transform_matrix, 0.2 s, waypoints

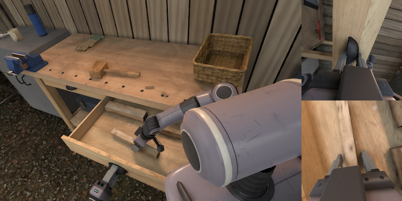R 461 179 23, 29 36 -89, 62 -78 -11, 60. L 362 310 48, 69 -72 0, 0 0 100, 33. Camera -30 208 763, 70 -18 -69, -34 -93 -11
right matrix: 0.731 0.616 0.294 0.461 0.515 -0.780 0.355 0.179 0.449 -0.108 -0.887 0.023; gripper: 0.060
left matrix: 0.721 -0.003 0.693 0.362 0.693 0.004 -0.721 0.310 0.000 1.000 0.005 0.048; gripper: 0.033

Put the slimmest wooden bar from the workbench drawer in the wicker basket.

right matrix: 0.735 0.609 0.298 0.461 0.508 -0.786 0.353 0.179 0.449 -0.108 -0.887 0.024; gripper: 0.020
left matrix: 0.716 0.001 0.698 0.363 0.698 0.018 -0.716 0.311 -0.013 1.000 0.012 0.050; gripper: 0.023
